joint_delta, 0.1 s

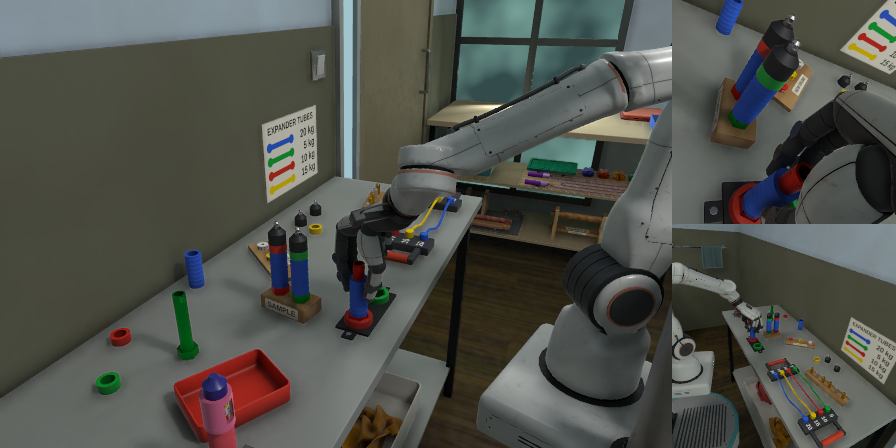R joints -43 -17 133 -58 60 68, 428 200 83, 1 0 -100, 96 -29 1, 24, tips 20 41 177, 34 90 178, 8 84 177, -14 61 80, -31 60 72. Torso joints 347. Base. Camera -74 828 567, 61 -68 -41, -75 -66 -1

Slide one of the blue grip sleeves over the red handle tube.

R499500499500502498504t500498500i500502500m500502500r500500500l501500501 B500500500
